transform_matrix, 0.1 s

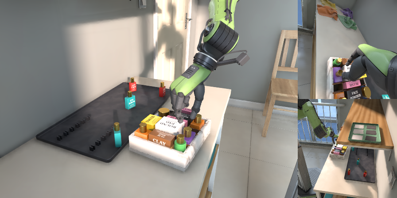R 268 -325 902, -2 -1 -100, 98 -19 -2, 13, tips 15 27 124, 15 66 126, 6 44 68, -10 42 60. Base. Camera 663 21 1189, -56 -72 -41, -79 61 -1
matrix: 0.189 0.982 -0.019 0.268 0.982 -0.190 -0.006 -0.325 -0.009 -0.018 -1.000 0.902; gripper: 0.013; thumb: 0.015 0.027 0.124; index: 0.015 0.066 0.126; middle: 0.006 0.044 0.068; ring: -0.010 0.042 0.060
base: 0.000 0.000 0.000

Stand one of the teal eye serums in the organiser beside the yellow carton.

matrix: 0.299 0.954 -0.020 0.277 0.954 -0.300 -0.023 -0.340 -0.028 -0.012 -1.000 0.915; gripper: 0.015; thumb: 0.015 0.025 0.124; index: 0.015 0.069 0.125; middle: 0.006 0.042 0.072; ring: -0.010 0.041 0.064
